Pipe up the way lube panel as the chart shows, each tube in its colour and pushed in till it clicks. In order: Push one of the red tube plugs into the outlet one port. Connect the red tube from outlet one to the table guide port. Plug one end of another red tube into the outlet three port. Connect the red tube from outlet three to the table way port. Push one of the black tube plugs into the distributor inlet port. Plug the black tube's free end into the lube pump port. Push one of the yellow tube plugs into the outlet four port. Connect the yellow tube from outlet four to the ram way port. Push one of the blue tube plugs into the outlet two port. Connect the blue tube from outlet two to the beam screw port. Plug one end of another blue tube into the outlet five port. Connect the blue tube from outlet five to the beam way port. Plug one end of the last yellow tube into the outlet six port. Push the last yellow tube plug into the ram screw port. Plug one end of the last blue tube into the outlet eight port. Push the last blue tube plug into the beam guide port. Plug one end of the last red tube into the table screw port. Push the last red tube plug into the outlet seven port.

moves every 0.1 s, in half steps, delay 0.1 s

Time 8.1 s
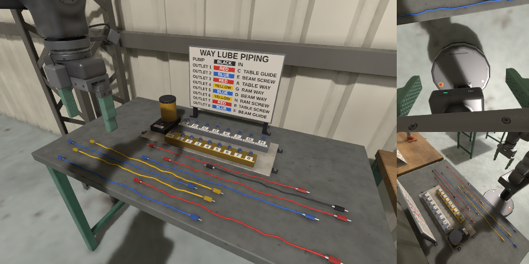C532 R445552347500600500586500450110e387478277

hold
B503498500
B511492500
B523484500
B533477500
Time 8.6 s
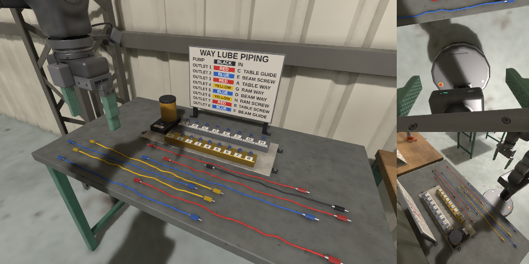C532 R448551349500600500586500449110e389478278

B541471500
B547467501
R503500500 B550465501
B550465500
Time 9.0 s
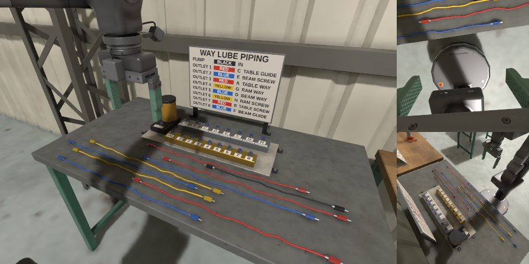C532 R469552358500600500586500450110e408478287

B548466500
B542470500
B534476500
B525483500
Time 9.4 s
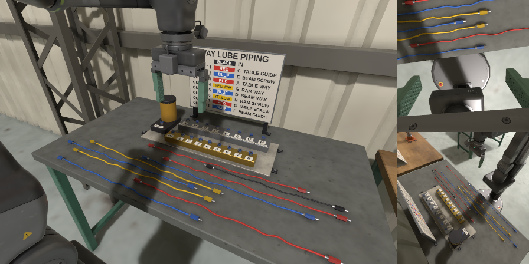C532 R492552369500600500586500450110e432478297

B514490500
hold
R494498497
hold
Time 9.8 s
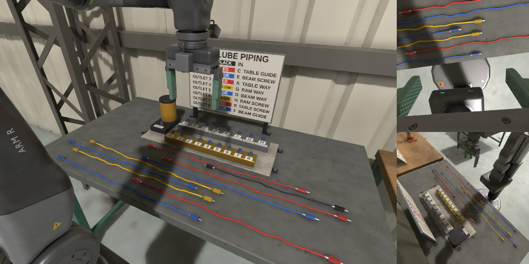C532 R497552371500600500586500450110e439478300

hold
hold
hold
hold
R499502499
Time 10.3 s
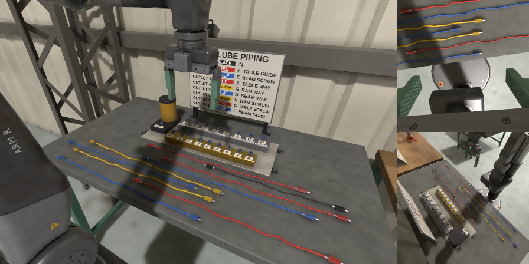C532 R497552371500600500586500450110e439478301

R500514500e500516500
R500532500e500534500
R500544500e500544500
R499550499e500544500
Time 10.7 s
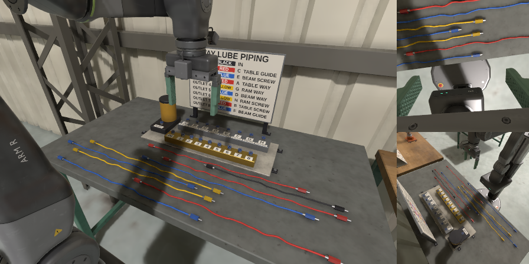C532 R497558371500600500586500450110e439484301

R499552499e501542501
R500544500e500540500
R500538500e500540500
R500528500e499540499
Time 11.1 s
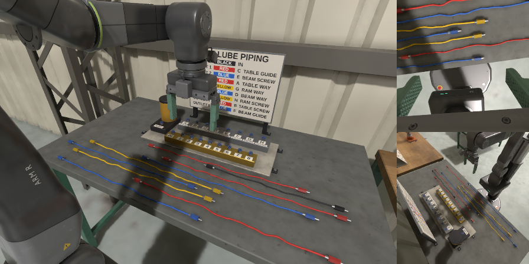C532 R497567371500600500586500450110e439490301

R500514500e499528499
hold
R499500499
hold
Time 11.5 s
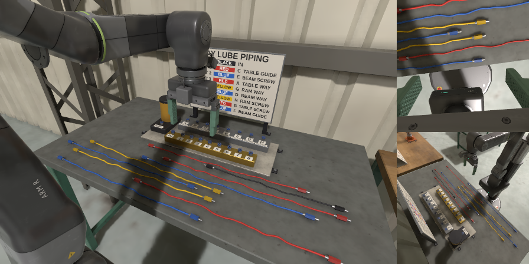C532 R497570371500600500586500450110e439496301

hold
R488508519499506504460
R477514539497512509460
R472518550495520514460
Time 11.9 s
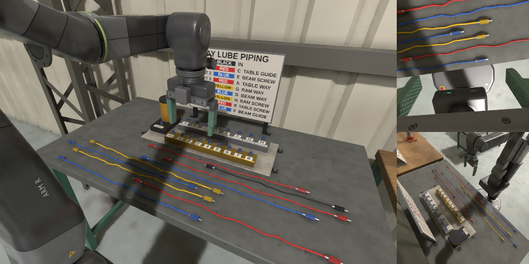C532 R495571374498600499585502447110e440496302

R470518549495526517460
R469518550495528520462
R469518550495530520500
R470518549493530521500
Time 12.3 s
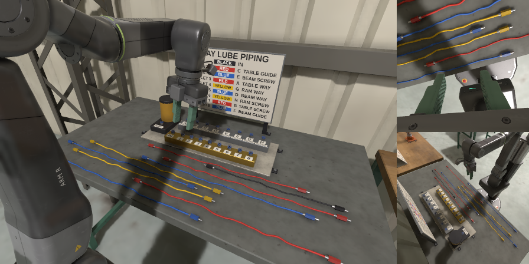C532 R489575385484599497572509431044e444497312

R470518549495530520500
R470518549495530520500
R470518549495528520500
R470518549496528521500
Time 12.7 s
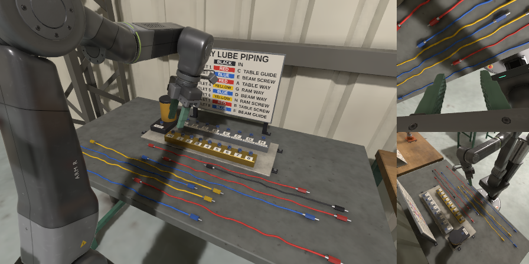C532 R482580398467594498550515415044e450500325

R470516549496530521500
R470516549495530520500
R470518549493530521500
R469518547493530521500
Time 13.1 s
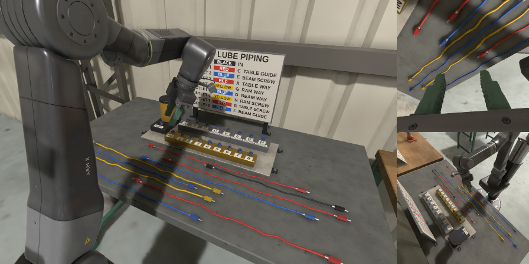C532 R475584409453588502527517405044e453503333

R470516549495528520500
R470516549496528518500
R469518547495530520500
R469518547496530521500
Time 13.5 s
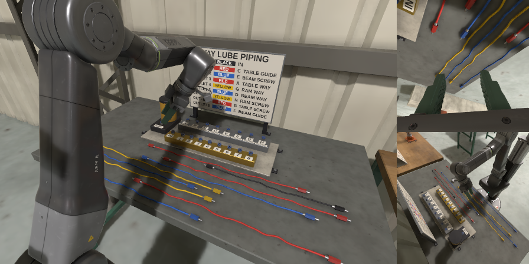C532 R469588419443582509507516401044e455506338

R470518546496530521500
R470520546495530520500
R470522546495530520500
R470524546495530520500
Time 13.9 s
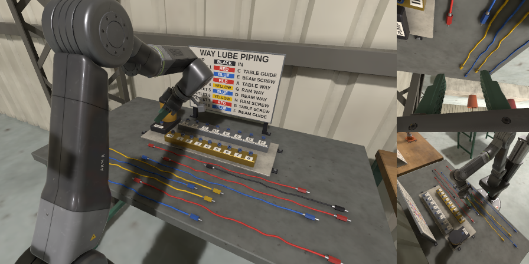C532 R463592429434573520482510402044e457509344

R473528543495528520500
R476532540496526518500
R477536536496524516500
R481536529497516509500
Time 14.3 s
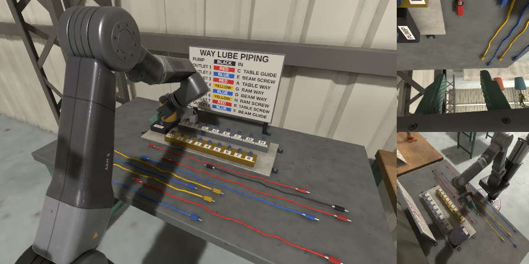C532 R456600440429563532459501409044e459513351

R486532520499508504500
R492518509
hold
R500498497
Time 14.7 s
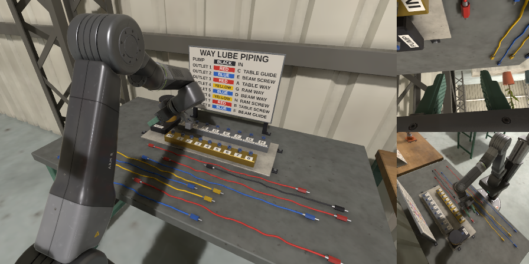C532 R454605443429562534456500410044e459515354

hold
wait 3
R500496497
hold
hold
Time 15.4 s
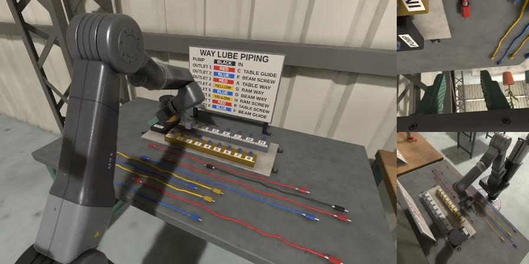C532 R454605443429562534456500410044e459515354

hold
R491526497500500500480
R484556496
R479580496501498501500
R479588496
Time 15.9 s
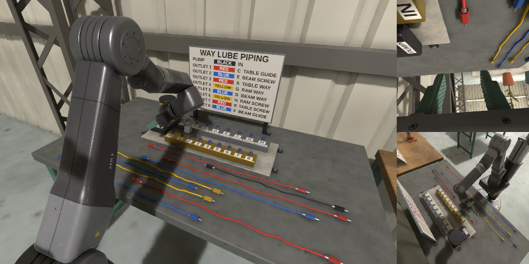C532 R453611443429562534456500410044e460516356

R482586496
R487574496
R491556497
R497538497
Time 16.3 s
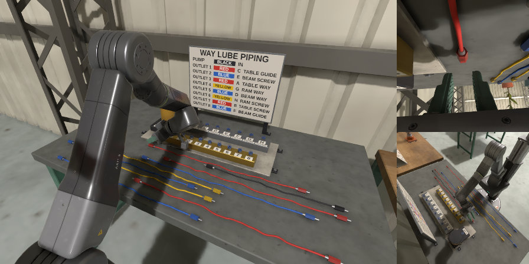C532 R449629442428561534457500410024e462524365

R500518497
hold
hold
R499496499500500500476
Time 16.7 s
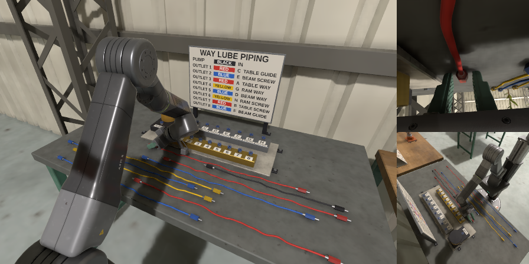C532 R449634442429561534457500410024e463526368

hold
hold
hold
hold
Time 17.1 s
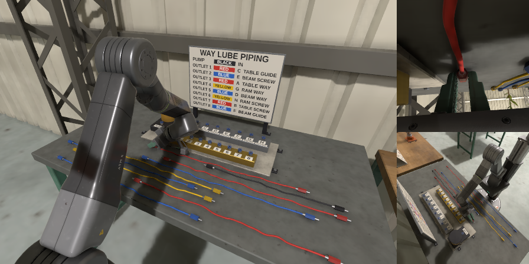C532 R448634442429561534457500410013e462526368

hold
R503480497
R504462496
R504458496503496494500
R503466497504492490500
R503468497507486481500
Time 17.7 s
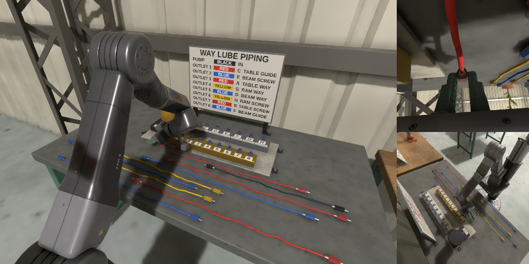C532 R449627442430563533459502409013e460522364

R504468496508480474500
R504468496509478470500
R506468497509478470500
R508470497509478470500
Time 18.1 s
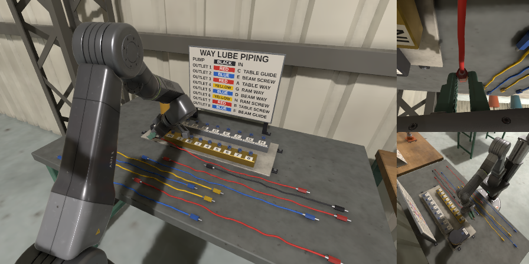C532 R450622441437572528472513405013e456518360

R510470496511478471500
R511470494511478471500
R513470493509478470500
R514474494509478470500
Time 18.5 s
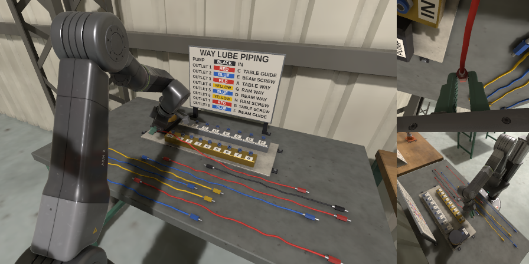C532 R453614441451584524495525403013e450513354

R517476494511478471500
R521478492511478471500
R522480491509478470500
R522484491509478470500
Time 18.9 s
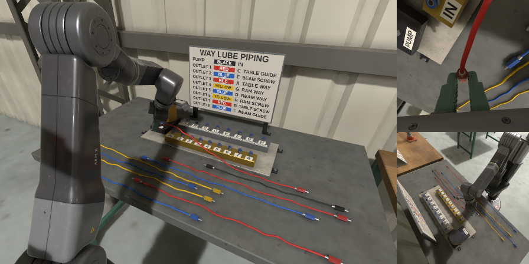C532 R456610440464590524514530406013e448510350

R524486492509478470500
R528490491509478470500
R528492491511478471500
R527494492511480471500
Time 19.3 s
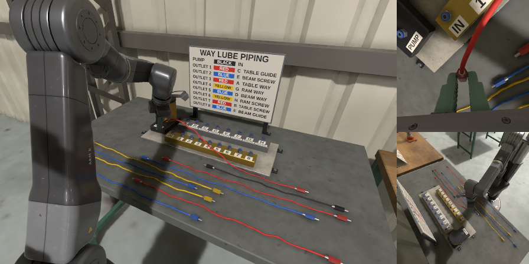C532 R462607438483595526540531414013e444507345

R528496494512480470500
R528498496511478469500
R528500499509478470500
R528502502509478470500
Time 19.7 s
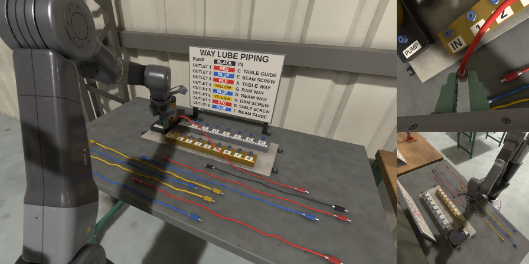C532 R468607437500595532560526424013e443506342

R528504505511478471500
R526506508511478471500
R524508509511478471500
R523510511511478469500
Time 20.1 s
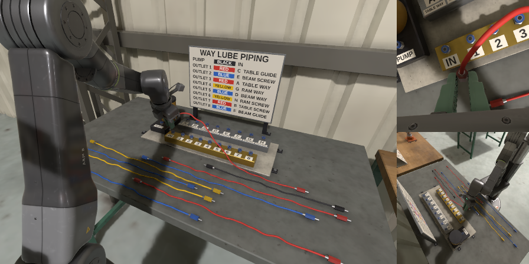C532 R474608439514591540576516437013e442506342

R523512514511480469500
R520512516511480471500
R517514517509480476500
R517514517508486483500
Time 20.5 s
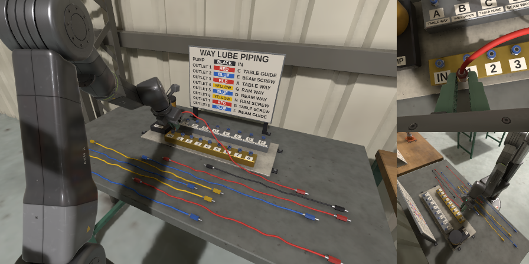C532 R479611443526583549587502451013e442507345

R519516521504494490500
R520518522501498496500
R520518522
R513510512
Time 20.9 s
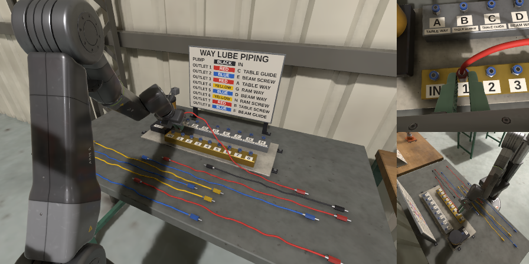C532 R482615447529580552589497455013e444509349

hold
hold
hold
hold
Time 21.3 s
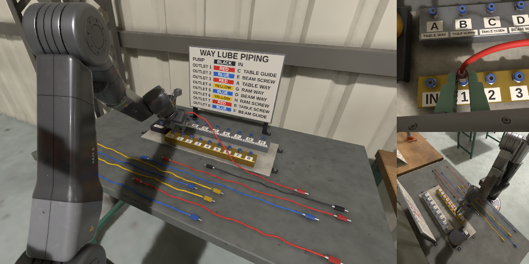C532 R484616449529580553589497455013e445511351

R500502497
R500506497
R500508497
R500510497
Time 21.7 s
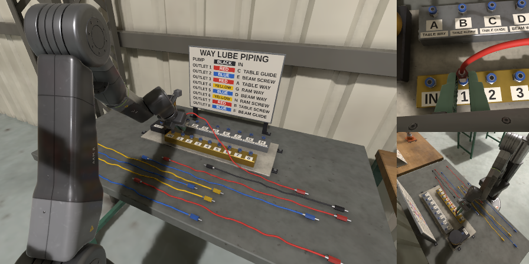C532 R484618449529580553589497455013e445511352

R500510497
R500508497
R500508497
R500510497
